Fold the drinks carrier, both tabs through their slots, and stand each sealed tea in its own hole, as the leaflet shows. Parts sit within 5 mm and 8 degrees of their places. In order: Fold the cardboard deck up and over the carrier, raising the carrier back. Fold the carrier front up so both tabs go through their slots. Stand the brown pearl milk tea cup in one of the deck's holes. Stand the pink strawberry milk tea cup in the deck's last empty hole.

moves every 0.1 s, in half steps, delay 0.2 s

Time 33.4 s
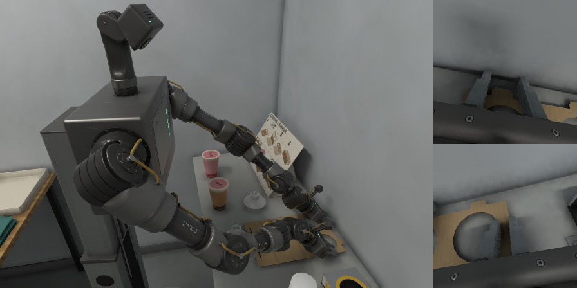C529 R598715425576565511515499401015e498654375 L609717468576564512516500401042e516635497

L493500499
L493500499
L496500500
hold
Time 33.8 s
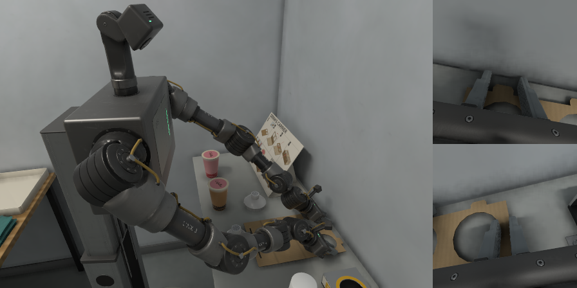C529 R598715426576565511515499401015e498654376 L607717468576564512516500401042e516635498

hold
L500500500500500500460
L500500500500500500460
L500500500500500500460
L500500500500500500463
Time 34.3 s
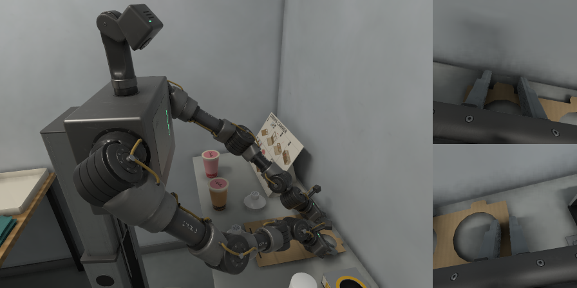C529 R598715426576565511515499401015e498654376 L607717468576564512516500401037e516635499

hold
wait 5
R500500500500500500511
hold
hold
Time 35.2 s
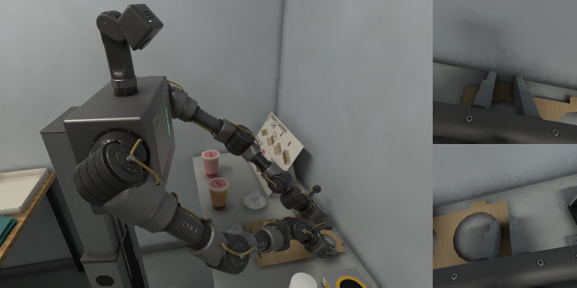C529 R598715426576565511515499401017e498654376 L607717468576564512516500401028e516635498

hold
R497496499
R495492498
R483488497500498500500e483516484
R466484499501494502500
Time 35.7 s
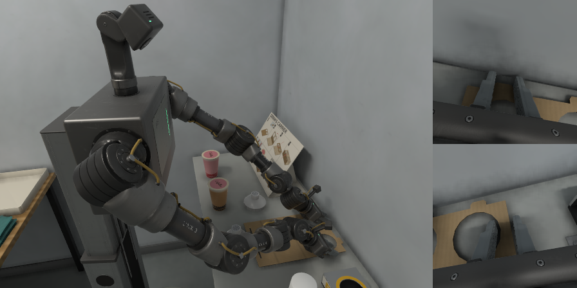C529 R598715425576565511515499401026e498655375 L607717468576564512516500401028e516635498

R441484498501488502503
R415490495500482500500
R395498496498478501505
R391502496499476503500e431534427
